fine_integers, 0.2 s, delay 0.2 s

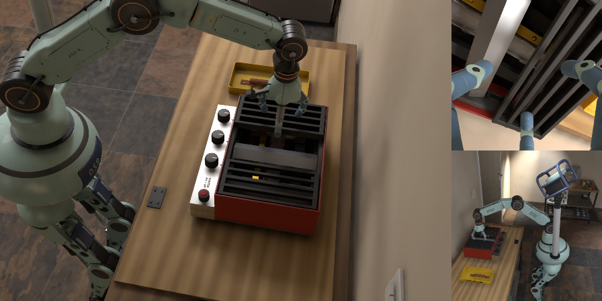R 607 123 1026, 0 -1 -100, 0 100 -1, 88, tips 0 -52 147, 45 26 146, -45 26 146. Base. Camera 634 -758 1954, -12 62 -77, 98 20 0
60698,12293,102628,30,-31412,122,8787,0,-5197,14670,4502,2630,14617,-4468,2599,14642,0,0,0

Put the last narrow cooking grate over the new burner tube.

60697,18502,102665,-12,-31385,34,8736,0,-5170,14669,4453,2656,14608,-4483,2633,14637,1,0,1
